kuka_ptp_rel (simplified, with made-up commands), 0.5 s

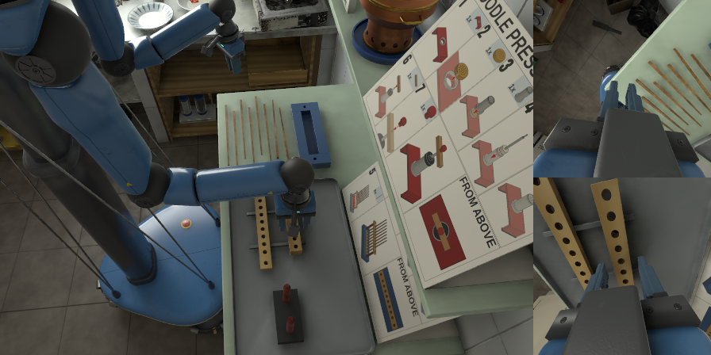R joints 10 1 97 0 -98 -92, 436 -281 56, 0 0 -100, 99 -14 0, 50. L joints 12 -8 116 -1 -103 11, 391 287 108, 8 4 -100, 39 -92 0, 16. Torso joints 831. Base. Camera 278 -732 978, 11 55 -83, 97 -23 -2

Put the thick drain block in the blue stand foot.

R: PTP_REL {A1 -0.03, A2 0.18, A3 -1.84, A4 -0.01, A5 1.40, A6 0.36}
R: GRIP(10.3)
